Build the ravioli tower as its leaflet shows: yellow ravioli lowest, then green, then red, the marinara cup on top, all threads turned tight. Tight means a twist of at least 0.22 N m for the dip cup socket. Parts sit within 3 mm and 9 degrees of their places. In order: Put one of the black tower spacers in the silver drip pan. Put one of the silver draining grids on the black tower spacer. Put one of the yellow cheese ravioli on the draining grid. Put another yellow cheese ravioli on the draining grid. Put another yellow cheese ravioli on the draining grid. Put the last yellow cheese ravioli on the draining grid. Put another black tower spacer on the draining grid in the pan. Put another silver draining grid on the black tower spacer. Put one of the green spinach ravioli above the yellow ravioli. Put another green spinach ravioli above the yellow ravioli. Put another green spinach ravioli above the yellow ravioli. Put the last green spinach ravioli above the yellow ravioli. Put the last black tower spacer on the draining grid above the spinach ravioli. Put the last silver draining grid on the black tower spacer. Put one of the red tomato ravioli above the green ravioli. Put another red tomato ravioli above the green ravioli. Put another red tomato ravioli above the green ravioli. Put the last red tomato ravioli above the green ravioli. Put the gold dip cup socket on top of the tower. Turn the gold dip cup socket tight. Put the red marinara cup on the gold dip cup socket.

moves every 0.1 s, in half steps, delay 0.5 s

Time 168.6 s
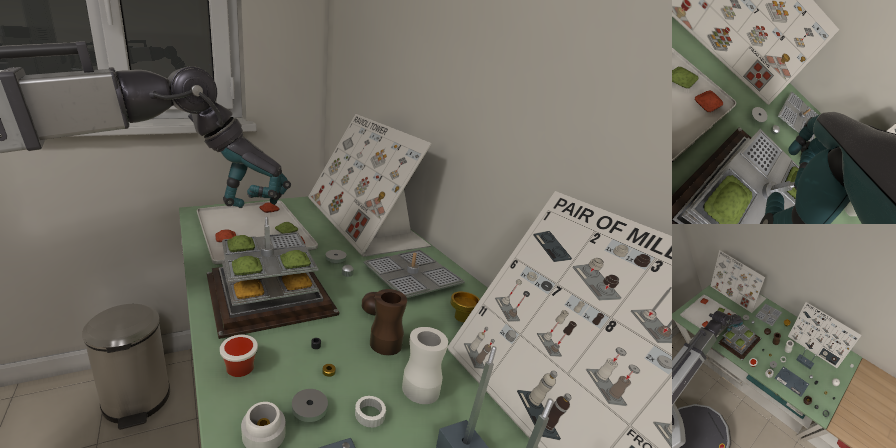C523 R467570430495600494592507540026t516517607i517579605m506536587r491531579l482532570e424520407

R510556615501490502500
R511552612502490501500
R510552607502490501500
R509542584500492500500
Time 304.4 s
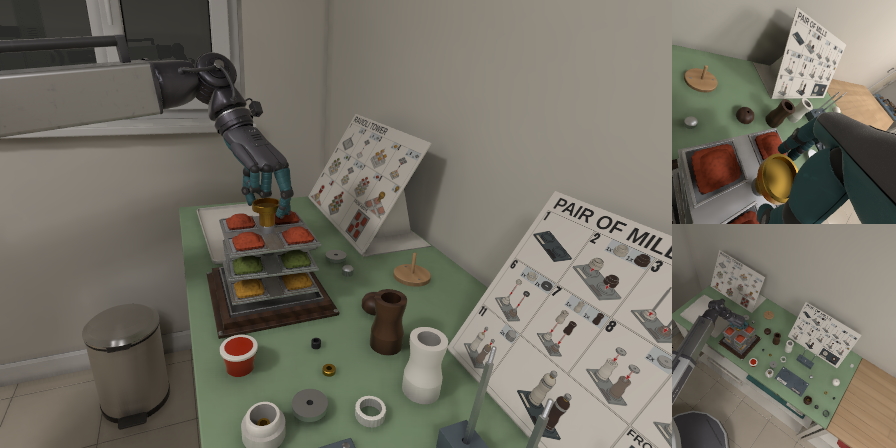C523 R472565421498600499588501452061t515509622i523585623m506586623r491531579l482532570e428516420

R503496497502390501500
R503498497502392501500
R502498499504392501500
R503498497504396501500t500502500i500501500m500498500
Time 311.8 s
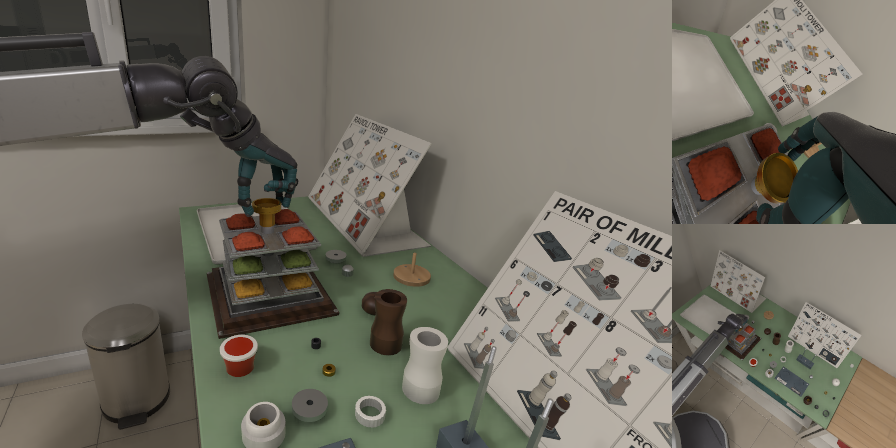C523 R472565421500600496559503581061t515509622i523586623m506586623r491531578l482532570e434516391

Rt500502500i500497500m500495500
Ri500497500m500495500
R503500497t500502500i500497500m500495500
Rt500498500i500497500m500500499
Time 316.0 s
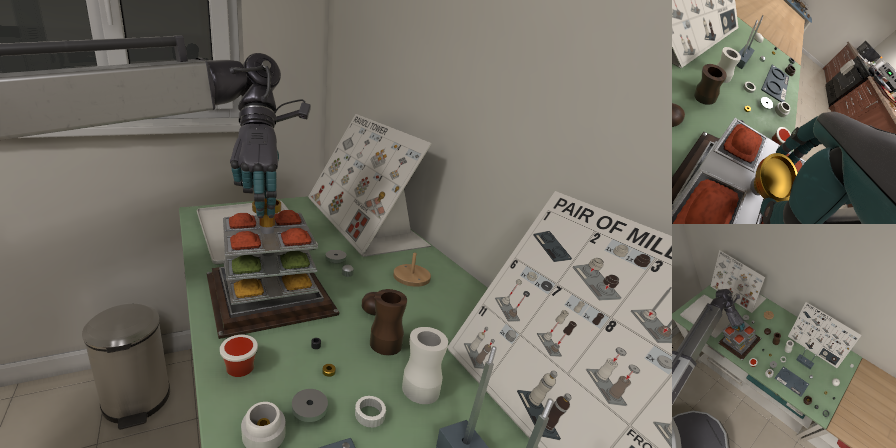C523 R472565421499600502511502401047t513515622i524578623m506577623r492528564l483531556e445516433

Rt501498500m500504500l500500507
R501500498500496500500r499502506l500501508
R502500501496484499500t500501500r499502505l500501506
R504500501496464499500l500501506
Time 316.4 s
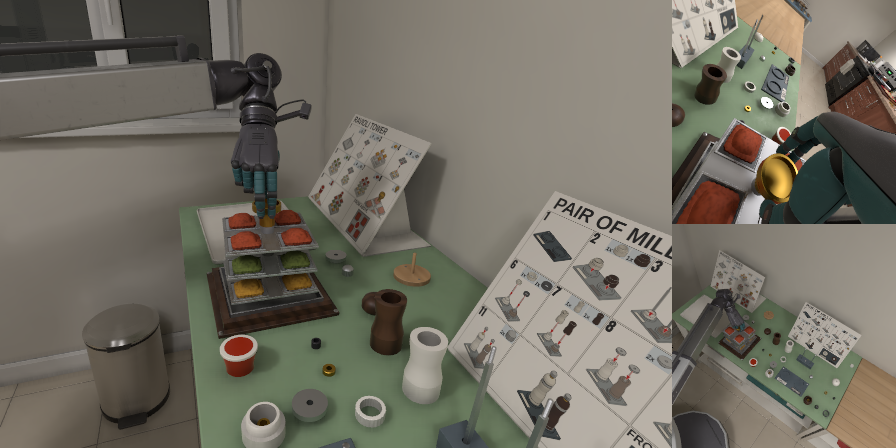C523 R472565421499600502511502401053t514512622i524581623m506580623r492528565l483531556e446516433

R504500501498436499500r500501503l500501502
R501498498500414500500l500501502
R499498498500406500500l500501502
R501500498502404499500
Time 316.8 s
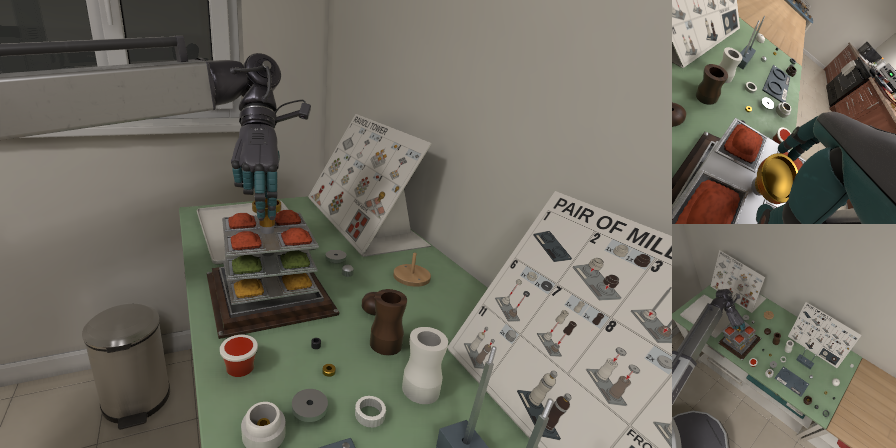C523 R472565421499600502514502401062t515509622i524586623m506586623r492530573l482531565e445516433

R501500498502404499500
R501498496502404499500
R501498496502404499500
R501500498504404499500
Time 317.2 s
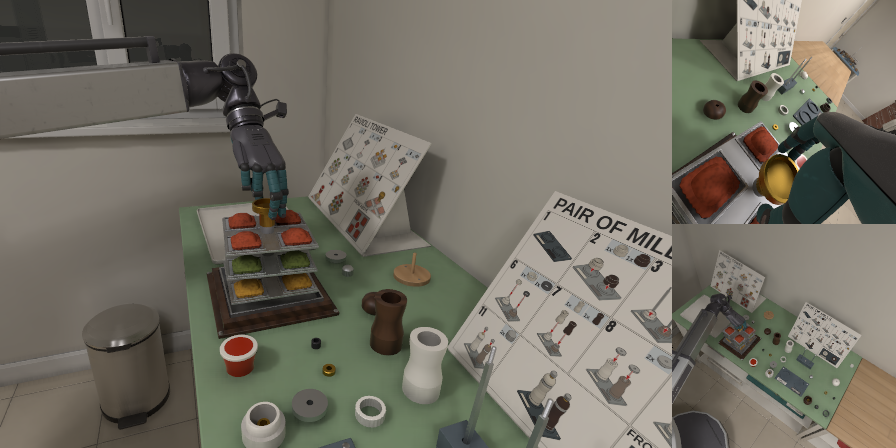C523 R473565421498600499561501421061t515509622i524586623m506586623r491532578l482532569e436516429

R501498498504406499500
R503498497504406499500
R503498497504404499500
R503498497504404501500
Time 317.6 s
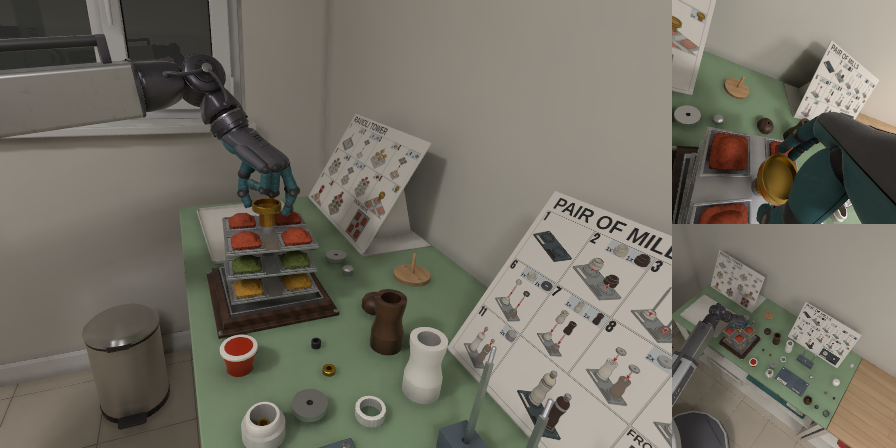C523 R473565422498600499598502481061t515509622i524586623m506586623r491532578l482532570e425516413

R503498497504404501500
R503498497504420501500
R503498497504456501500
R502498499502486501500
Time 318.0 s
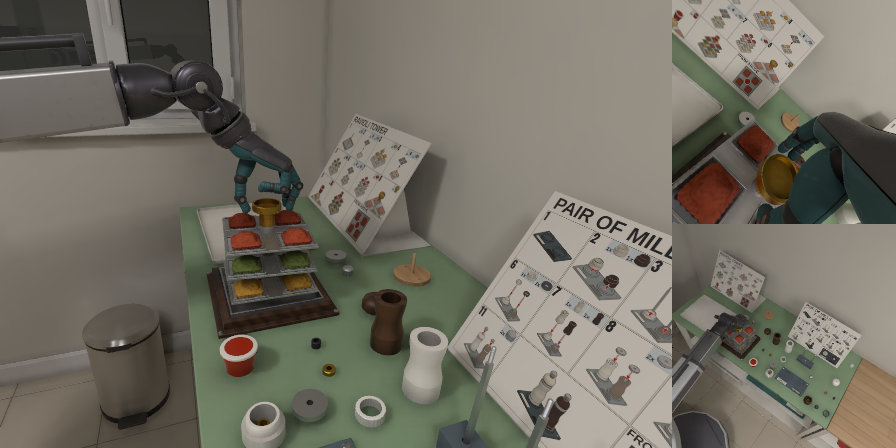C523 R472565422499600498587502550061t515509622i524586623m506586623r491532578l482532570e428516396

R501500498
Rt500503500i500497500m500497500
Rt500505500i500495500m500495500
hold
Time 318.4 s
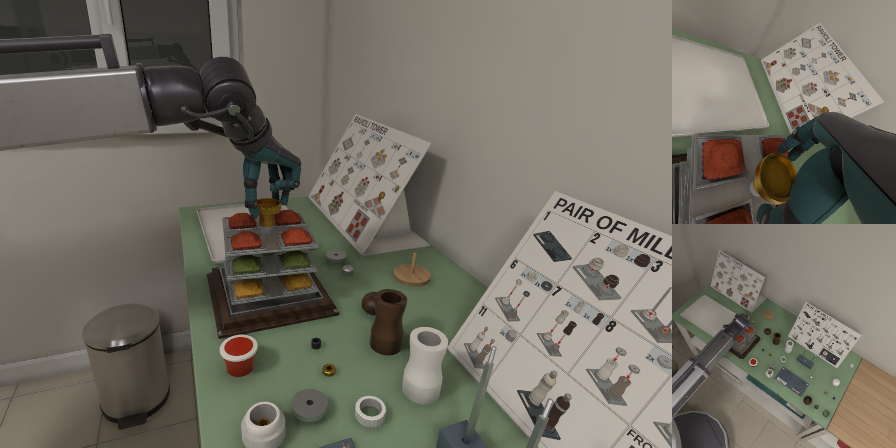C523 R473565422500600499542501591061t515509622i524586623m506586623r491532578l482532570e441516387

Ri500495500m500495500
Rt500502500i500495500m500495500
Rt500497500i500495500m500495500
Ri500495500m500494500
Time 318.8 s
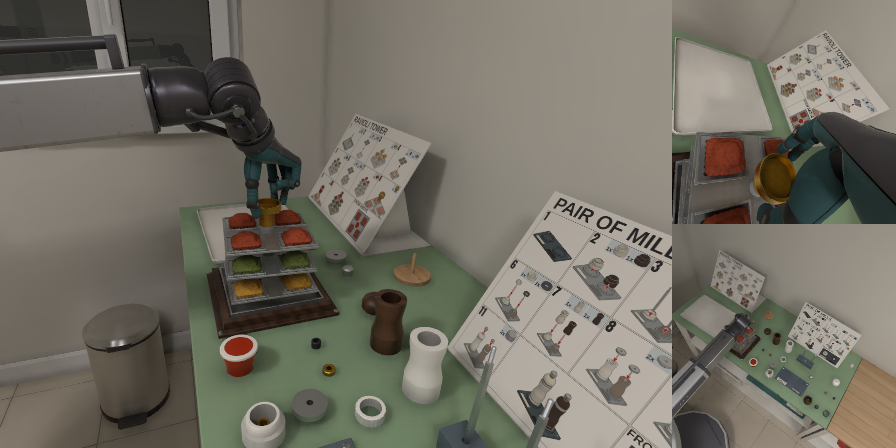C523 R473565422500600499539501592059t515511622i524584623m506585623r491532578l482532570e442516386

Ri500499500m500494500
Rt500501500i500499500m500499500
R501498496t501517498i499492499m500493498r500499498l501500499
Rt503535491i498482497m500484494r500499496l501499497
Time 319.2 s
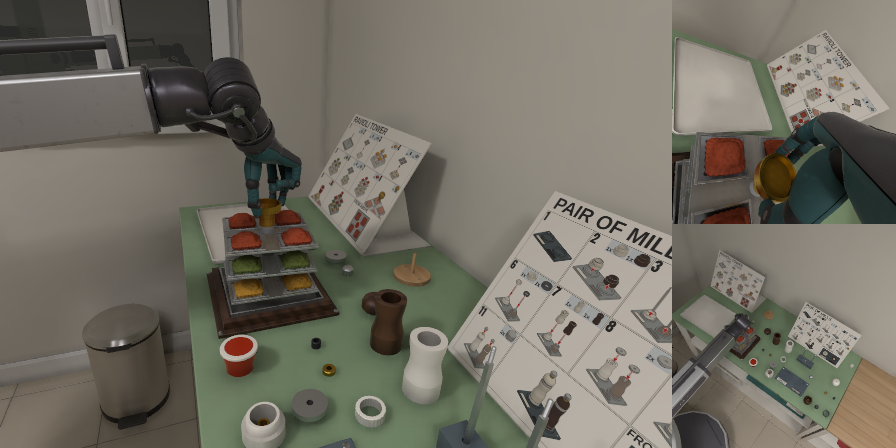C523 R473565421500600499539501592050t515513622i524578623m506578623r491532578l482532570e442516386

Rt505547481i497473494m499475490l502499496
Rr500499496l502499496
Rt506547479i497471492m500473489r500499496l502500496
Rr500499496l501500496
Rr500499496l501499496
Ri496472493r500499496l501499496
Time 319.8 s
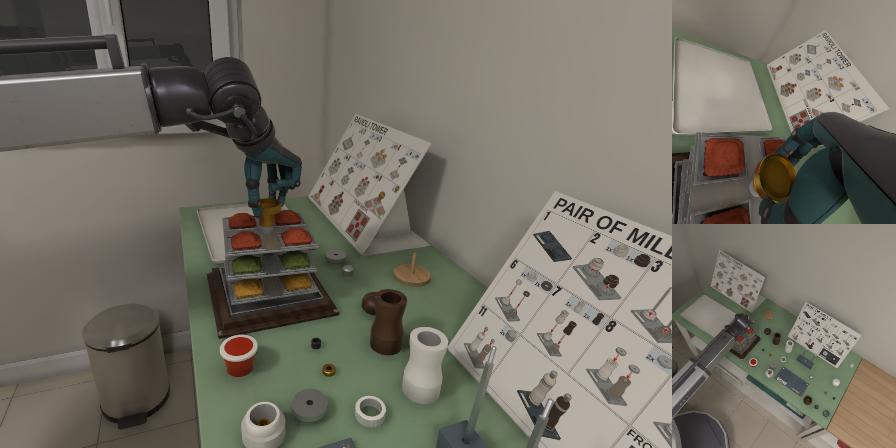C523 R473565422499600499539501592045t515515622i524576623m506575623r491531577l482532569e442516386

R499500498502504501500r500499496
R499500498502516501500r500499496l500500498
R499500498500530500500r500499496
R501500498500544500500
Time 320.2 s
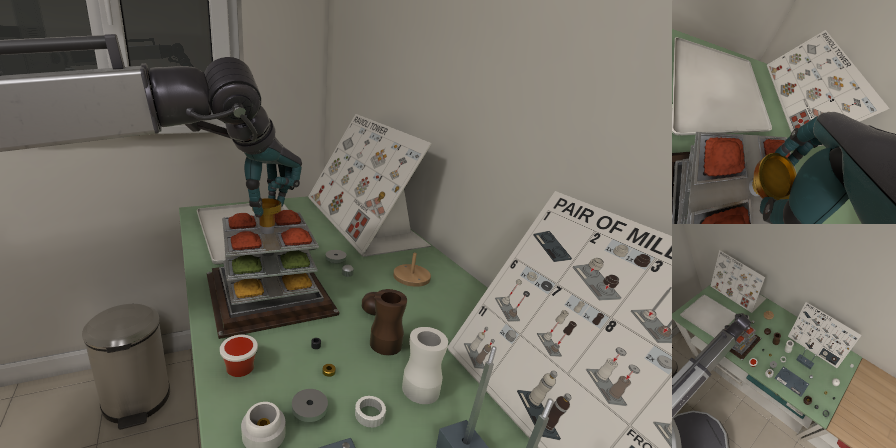C523 R473565421499600499539501592043t515516622i525575623m507574623r492530572l483531563e443516386

R501500496500554500500t509547479r500500496l500501499
R501500496500558500500
R501500496501558498500t512547479
R501500496499560498500
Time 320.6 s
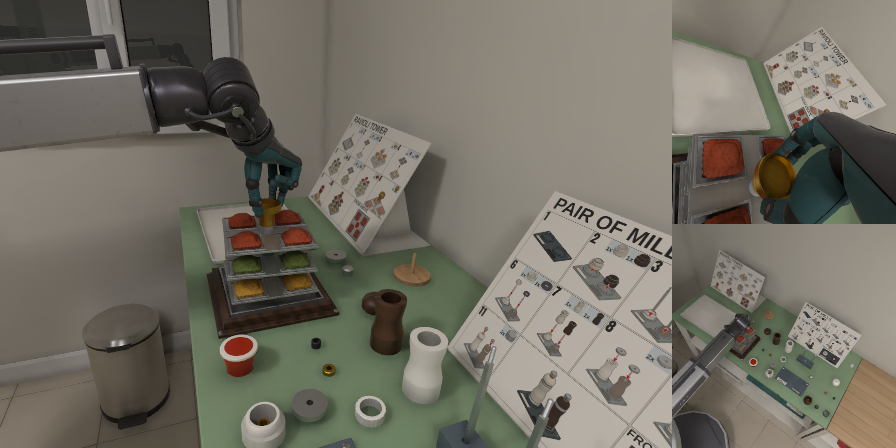C523 R473565421499600500544501590043t514516622i525575623m508574623r492529568l484530559e441516386

R501500496498558499500
R501500498500548500500t513547478m496472488r500500498l501500500
R501500496500542500500
R501500496498540499500
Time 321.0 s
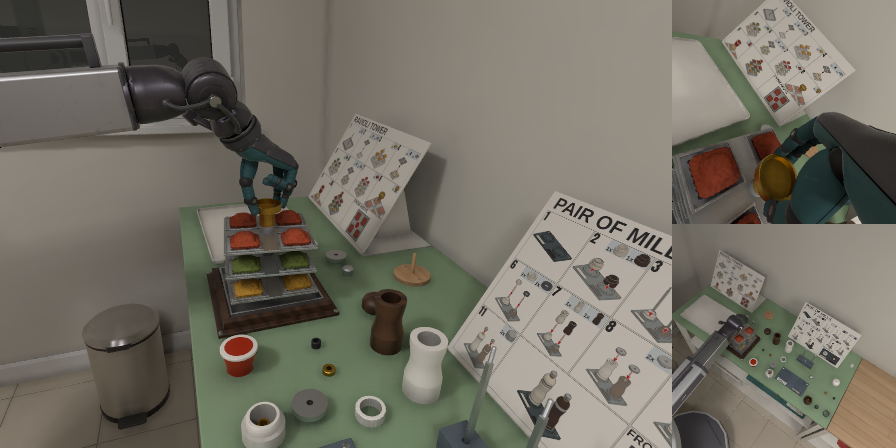C523 R473565421499600500574501567043t511516622i526574623m509575623r492528565l483531557e433516390

R501500498498540499500t513547478i495471492m502475490
R502500499498540499500
R502500499500540500500
R502500501500540500500
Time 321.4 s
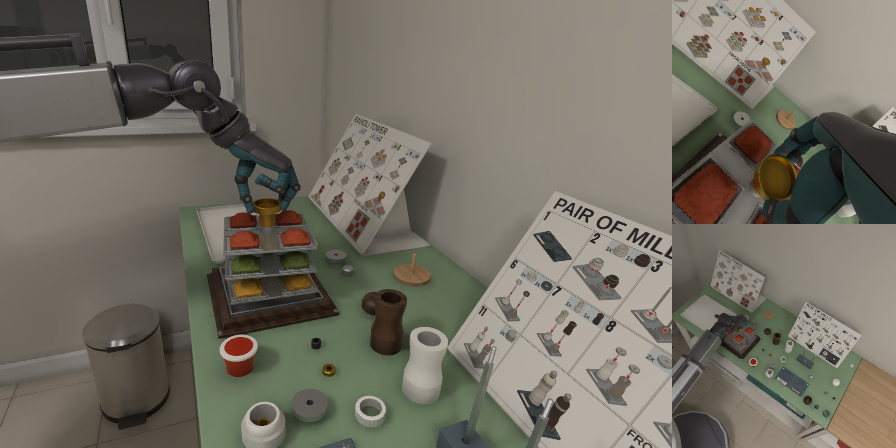C523 R473564421499600501595501533043t511516622i526574623m507574623r492528565l483531557e426517397

R502500501500536500500
R502500499498526499500
R502500499498518499500
R502500499499516502500
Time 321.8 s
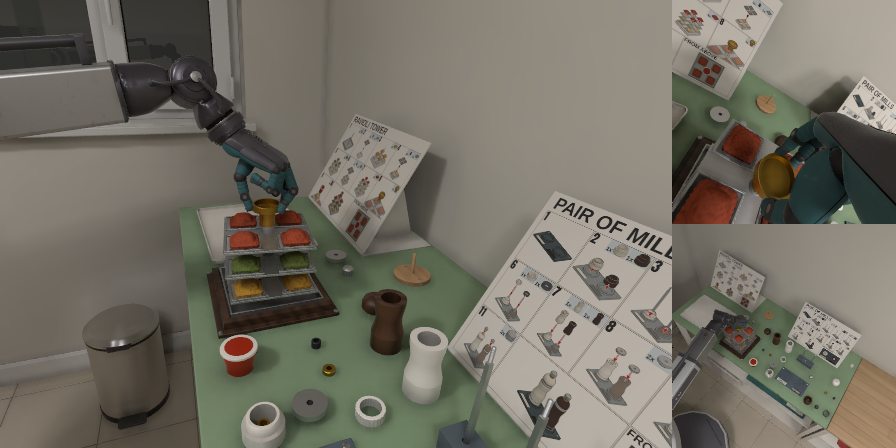C523 R473564421500600500600500504042t514516622i525575623m503572623r492528564l483531556e424517403

R502500499499516502500
R502500499500514500500
R502500499500514500500
R502500499500516500500
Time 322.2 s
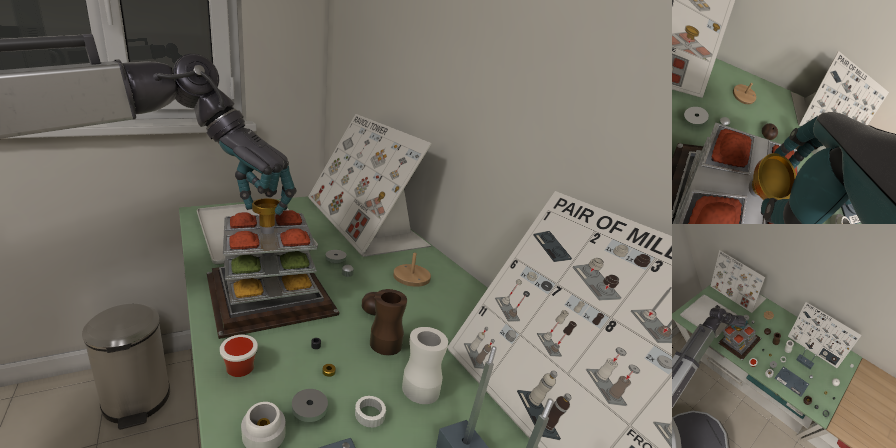C523 R472564421500600500598500481042t513516622i525575623m504573623r492528564l483531556e424517409

R502500499500516500500
R502500499499516502500t514548477
R502500499499516502500
R502500499500516500500
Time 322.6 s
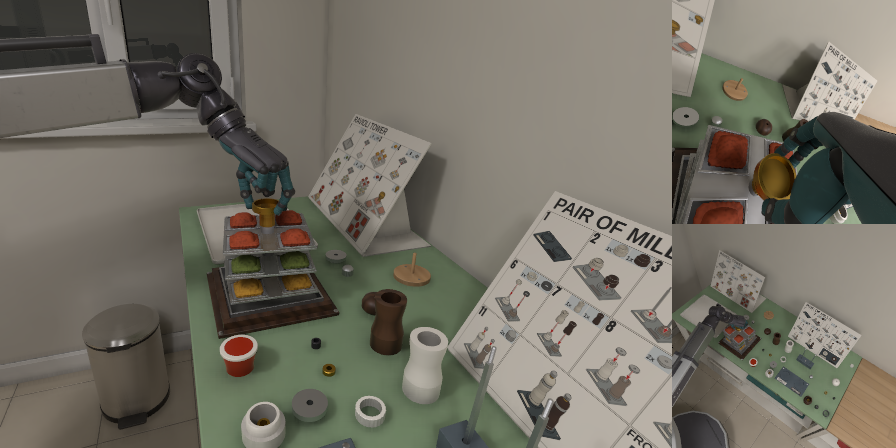C523 R472564421500600500596500471042t513516622i525575623m504573623r492528564l483531556e424516411

R502500499500520500500
R502500499499528502500
R502500499499538502500
R502500499500542500500t516548477i495470492
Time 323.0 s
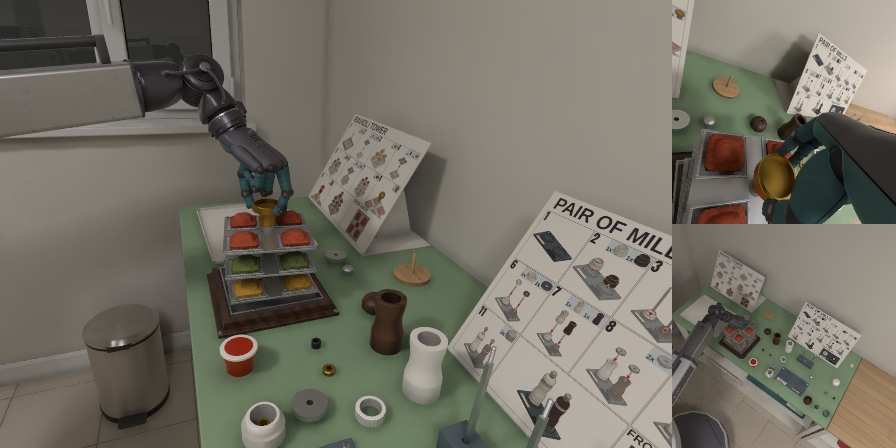C523 R472564421500600500592500462042t512516622i525575623m505573623r492528564l483531556e425516414

R502500499500538500500
R502500499499528502500
R504500499499520502500
R502500499500492500500
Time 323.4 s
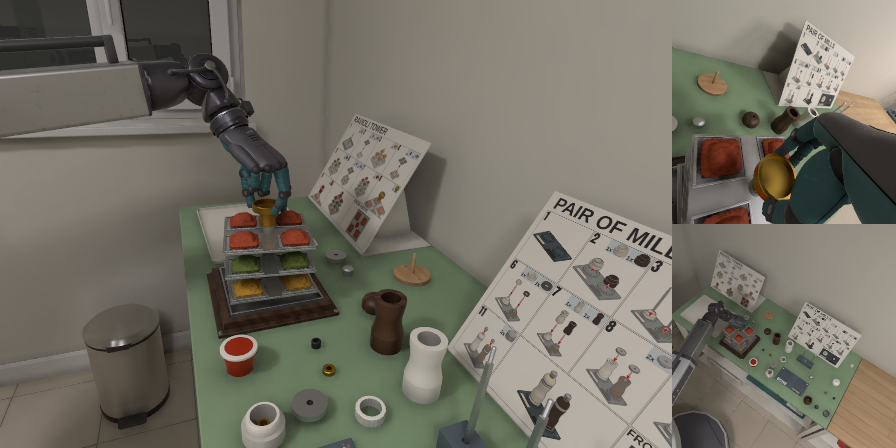C523 R472564420500600500586500449042t512516622i525574623m505573623r492528564l483531556e426516417

hold
hold
R502500499
hold
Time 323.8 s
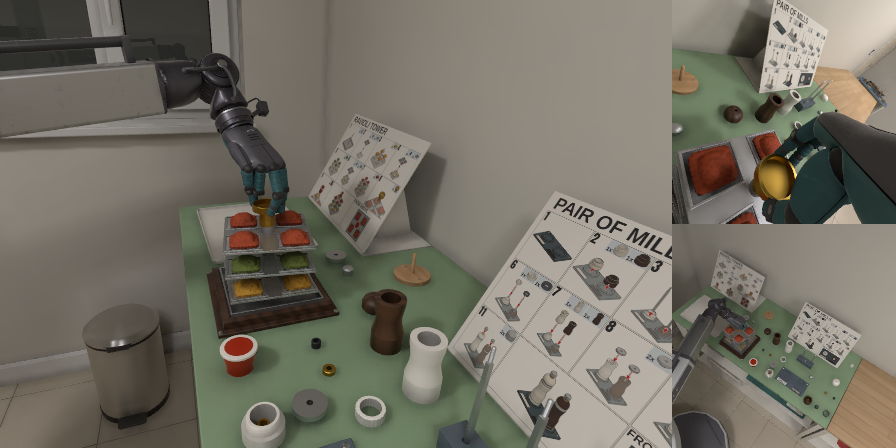C523 R472564420500600500572500430042t512516622i525574623m505573623r492528564l483531556e430516423

R502500499500500500500
hold
hold
hold
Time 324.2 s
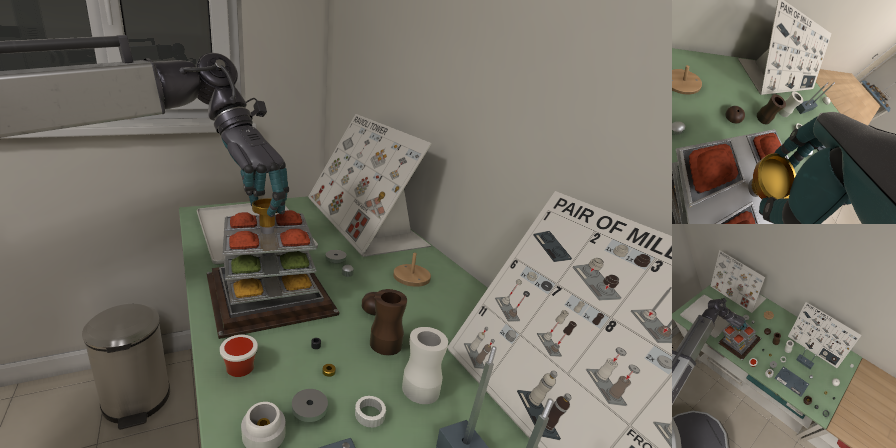C523 R472564420500600500575500434043t515516622i525575623m505573623r492528564l483531556e429516422

Rt509532490i497481496m501485495r500500499
Rt502506499i499497499m500497499r500500499
Rt500499500i500501500m500501500r499500500
Rr499500500
Rt501500500i500501500m500501500r500500499
Rt501500500r500500499
Rt502497499i500504500m500504500
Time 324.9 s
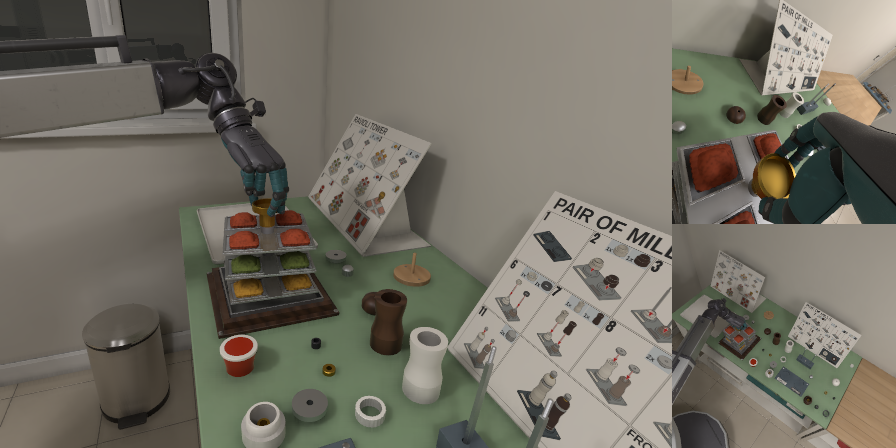C523 R472564420501600500576499435043t516516623i525575623m505573623r492528564l483531556e428516421

Rt502496499i499506500m501507500r500501505l499501504
Rt501496499i499507500m501510499r500501506l500500505
Rt499496500i499508500m501510500l500500509
Ri499507500m501508500r499502508l500501507
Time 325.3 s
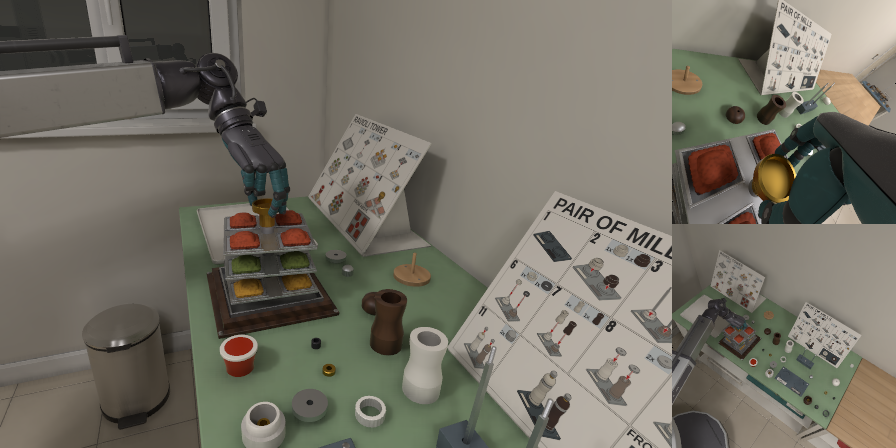C523 R472564420501600500575499434048t514513623i525577623m505575623r492528564l483531556e429516422

Ri499503500m501503500r499502507
Rr499502506l500501504
Rl500501505
hold
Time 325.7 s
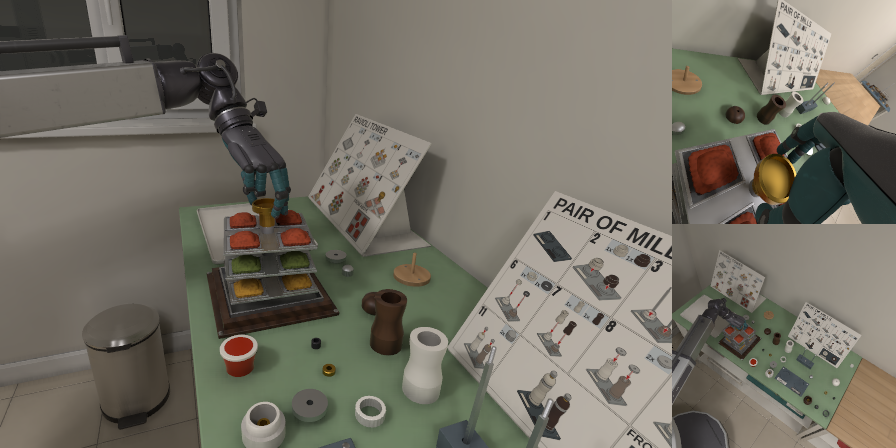C523 R472564420501600500575499434060t516509622i524583623m505583623r492529569l483531560e429516422

hold
R501486498500502500500
R501474498502504499500
R493474494506508495500
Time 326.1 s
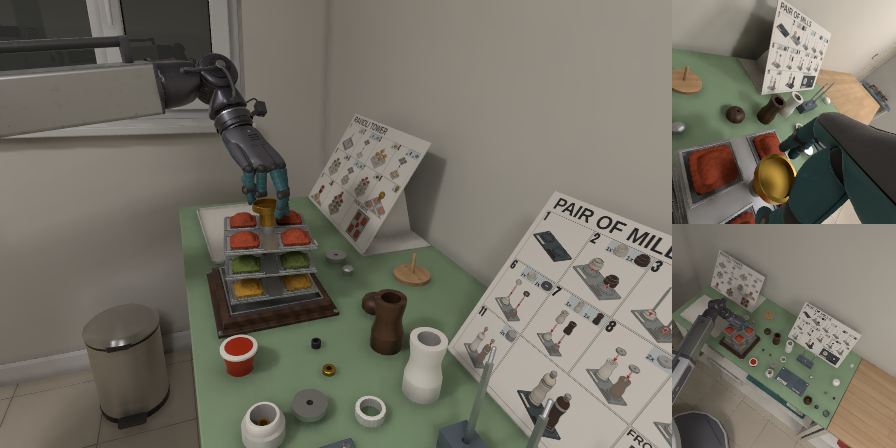C523 R472564420501600500575499434066t515507622i523588623m506588623r491531577l482532567e429516422

R481482486510512488500
R458498473516518480500
R432516461522524473500
R411534455524528469500
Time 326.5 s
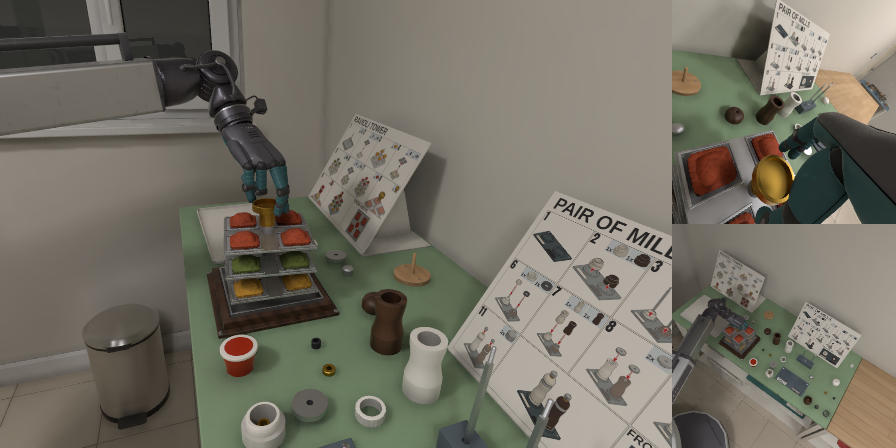C523 R472562420501600500574499433066t515507622i523588623m506588623r491532579l482532570e429515422

R405546454523528471500
R422558461519524476500
R448564472513518483500
R479552486507510492500
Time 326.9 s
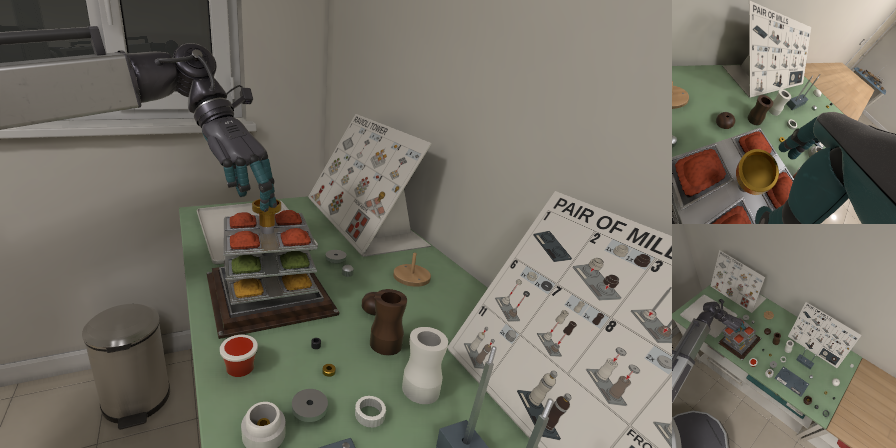C523 R466560417513599509566498425066t515507622i523588623m506588623r491532579l482532570e421514418

R499536496
R507520498502502501500
R504506499
hold
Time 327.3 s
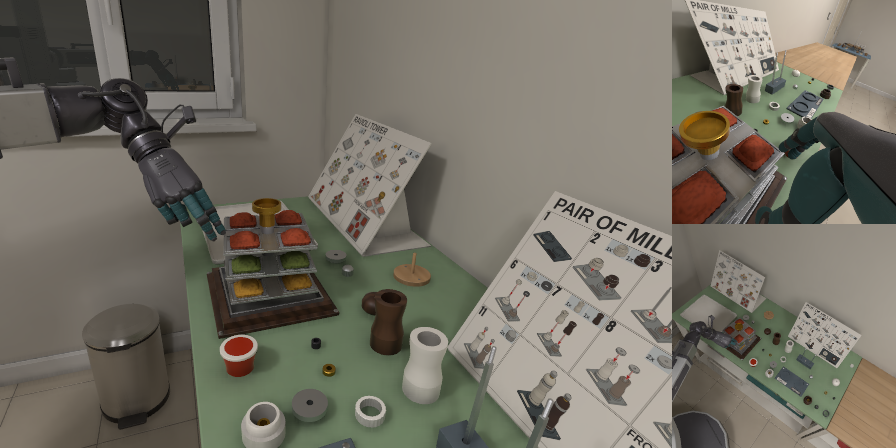C523 R448571409536591520550499414066t515507622i523588623m506588623r491532579l482532570e396526406

hold
R503500497499498502500
R507500498499496502500
R509500496499494502500
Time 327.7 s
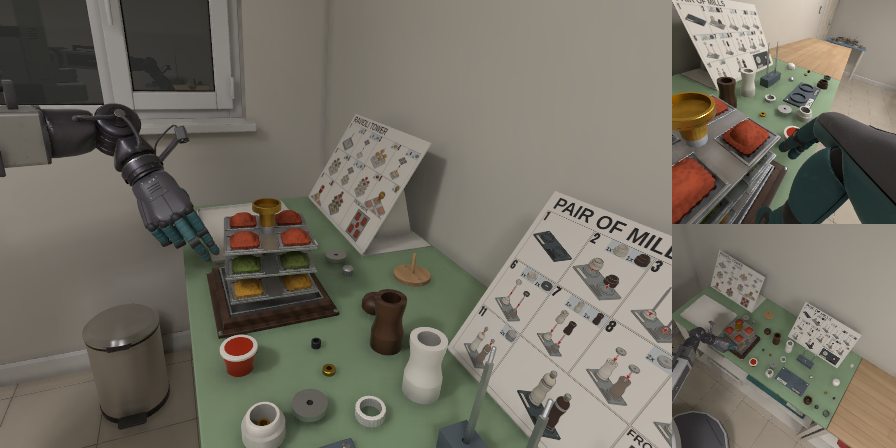C523 R447578408539590521547500412066t515507622i523588623m506588623r491532579l482532570e392533404

R509500498
R509500498
R507500498
R507500498i501500500
R507500498
